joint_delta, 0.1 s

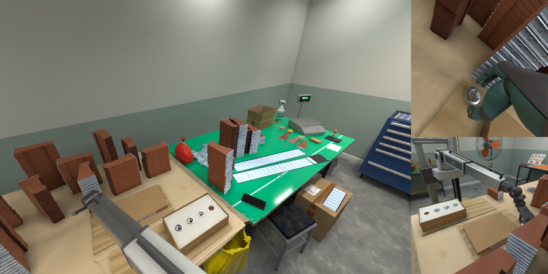R joints -8 78 326 -11 -42 18, 948 120 37, 2 0 -100, 100 -7 2, 53, tips 15 13 122, 24 81 123, 6 82 123, -9 31 78, -18 32 70. Torso joints 696. Base. Camera 20 108 904, 63 -62 -48, -70 -71 0

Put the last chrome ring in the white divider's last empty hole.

R500496502499504501497t500503500i500499500m500497500r500500499l501501500 B500500500
